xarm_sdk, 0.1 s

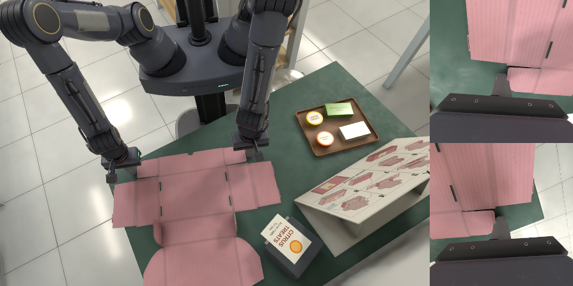R 418 -290 20, 0 0 -100, 1 -100 0, 0. L 411 114 20, 0 0 -100, 1 -100 0, 0. Base. Camera 835 21 886, -48 -2 -87, 11 99 -8
right.set_servo_cartesian([418.1, -290.5, 19.9, -179.8, 0.0, 0.7])
right.set_gripper_position(0)
left.set_servo_cartesian([411.3, 114.1, 19.6, -179.9, 0.1, 0.7])
left.set_gripper_position(0)
base.move(0.0, 0.0, 0.0)

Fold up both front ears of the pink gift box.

right.set_servo_cartesian([417.4, -286.0, 13.0, -178.3, 0.0, 0.8])
left.set_servo_cartesian([411.6, 109.6, 13.0, -181.9, 0.1, 0.7])
base.move(0.1, 0.1, 0.0)
